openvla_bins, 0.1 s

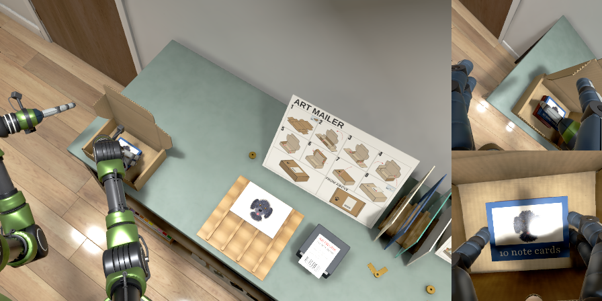R -358 4 1516, 21 14 97, 82 51 -25, 94, tips 0 -54 145, 12 57 147, -12 57 146. L -553 -128 1389, 31 -31 90, 92 -16 -37, 126, tips 0 75 145, 12 -74 146, -12 -74 146. Base. Camera 2207, 0 -44 -90

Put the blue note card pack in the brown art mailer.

128 128 128 128 128 128 159 128 128 128 128 128 128 128 128 128 128 128 128 128 128 128 255 128 128 128 128 128 128 128 128 128 128 128 128
